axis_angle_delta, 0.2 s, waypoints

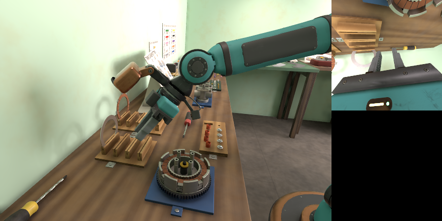R 759 335 109, 54 37 -76, -52 85 4, 30. Camera 532 744 371, 32 -86 -39, -93 -36 1

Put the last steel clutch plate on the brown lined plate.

position: 2.1 -0.9 -0.1; rotation: 0.71 -0.14 -0.69 24.6
